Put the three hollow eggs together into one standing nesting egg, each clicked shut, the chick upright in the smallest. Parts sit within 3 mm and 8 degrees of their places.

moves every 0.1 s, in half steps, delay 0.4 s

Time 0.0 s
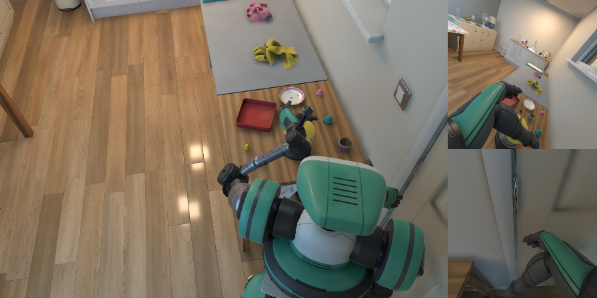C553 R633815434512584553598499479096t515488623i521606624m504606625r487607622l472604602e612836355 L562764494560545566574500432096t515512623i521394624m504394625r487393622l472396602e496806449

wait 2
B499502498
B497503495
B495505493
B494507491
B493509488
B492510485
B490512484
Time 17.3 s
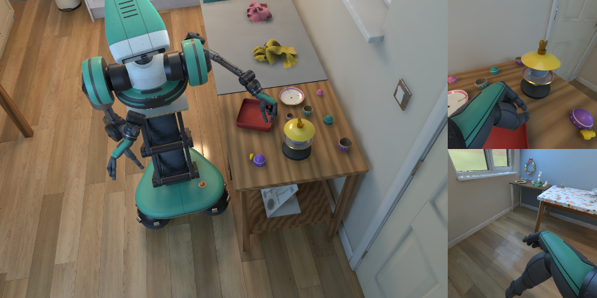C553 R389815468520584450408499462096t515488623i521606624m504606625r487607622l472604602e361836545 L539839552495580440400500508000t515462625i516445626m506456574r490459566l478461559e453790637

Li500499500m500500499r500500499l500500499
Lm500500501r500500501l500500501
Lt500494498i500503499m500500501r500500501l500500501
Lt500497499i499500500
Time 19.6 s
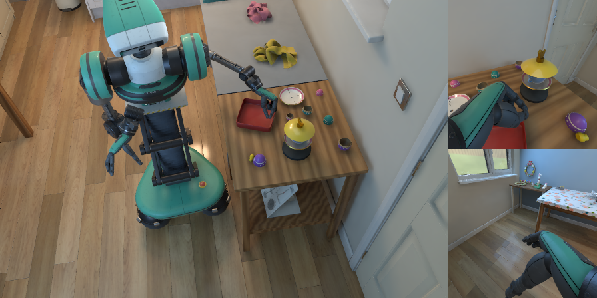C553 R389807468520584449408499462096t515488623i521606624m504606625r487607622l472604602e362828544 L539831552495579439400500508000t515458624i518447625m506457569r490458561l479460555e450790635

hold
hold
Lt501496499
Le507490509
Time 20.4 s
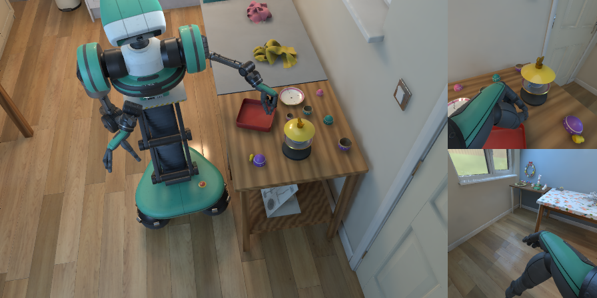C553 R389802468520584450408500462096t515488623i521606624m504606625r487607622l472604602e361821546 L539826552495580440400499508000t514459624i517447626m506457569r490458561l478460555e447790632

L501506492500496500500t500507501i500493502m500500501r500501501l501500501e517486509
L503512484500492500500t500525501i498475502m500500504r500500502l500500502e501524488
L504520470498486500500t500535500i498465500m500500505r500500502l500500503e494554470
L505526460500480500500t500530499i499472498m500500504r500500502e495564460
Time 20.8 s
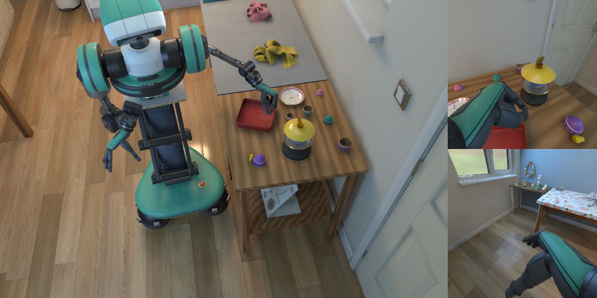C553 R389801468520584450408500462096t515488623i521606624m504606625r487607622l472604602e361821546 L539826552495580440400500508000t515459624i517448626m506457569r490458561l478460555e452783638

L503530454500476500500t500516499r500500502l500500502e493570451
L500528450500474500500i500495498r500500502e490568445
L494528447498474500500t500501500e486566439
L490524445498474498500r500501501l500501501e486558439
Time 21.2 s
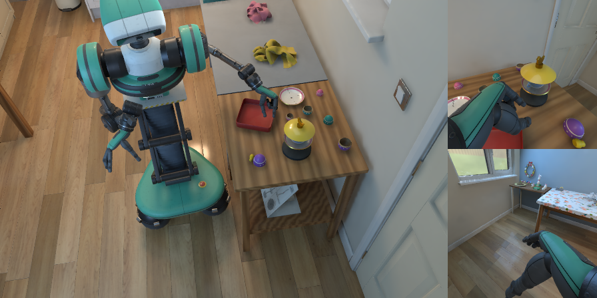C553 R389801468520584450408500462096t515488623i521606624m504606625r487607622l472604602e361821546 L540828549498579439400500502023t515479625i516426629m506457572r490459563l478460557e454785637

L484524447500474498500t500499500i499500500r500501501e490548443
L478520444500474500500l501501501e498540450
L468520446500474500500t500499500i499501500e499534454
L460522447500476500500t500499500i500501500e501528460
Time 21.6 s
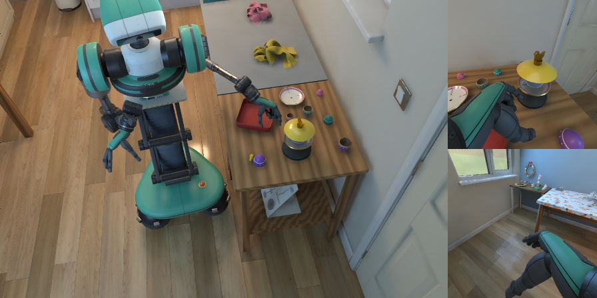C553 R389801468520584450408499462096t515488623i521606624m504606625r487607622l472604602e361821546 L540834538509579439401499485046t515495624i516412626m506457574r490459565l478460559e452799626

L451522450500478500500e504520468
L447520454500482500500e510516477
L450518464498486498500e515510487
L460514475498492500500e518508495
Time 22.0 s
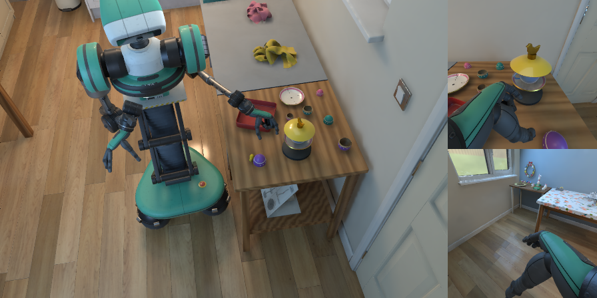C553 R389801468520584450408500462096t515488623i521606624m504606625r487607622l472604602e361821546 L536839527520578441406500467045t515495624i515412626m506457574r490460566l479461560e451808615

L471508484500496500500e518504499
L483506491e516502501
L492504497e510500501
Le504500500
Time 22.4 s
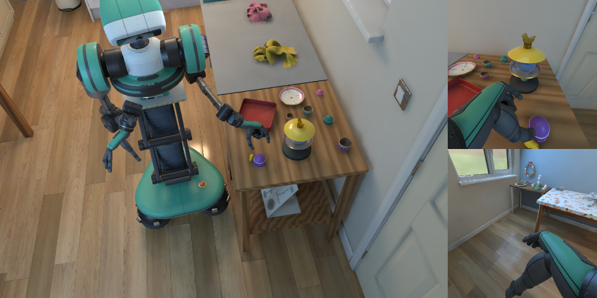C553 R389802468520584450408500462096t515488623i521606624m504606625r487607622l472604602e361821546 L526843518529578444411500454045t515494624i515412626m506457574r490460566l479461560e452811610

hold
hold
L505512488e523504494
L510526479e547508489
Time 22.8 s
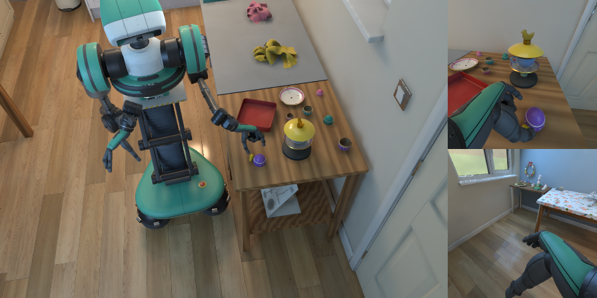C553 R389801468520584450408500462096t515488623i521606624m504606625r487607622l472604602e361821546 L522845516530578445412500452045t515494624i515412626m506457574r490460566l479461560e455812610

L516542469e565510483
L516550467500498502500e570510479
R500500500 L514540473e557506482
L507526484e537502489
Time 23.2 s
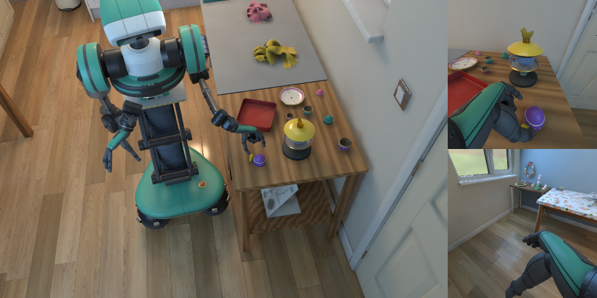C553 R389801468520584450408500462096t515488623i521606624m504606625r487607622l472604602e361821546 L522847514530578445412500452045t515494624i515412626m506457574r490460566l479461560e457812610

L502510494
L500502498
hold
hold
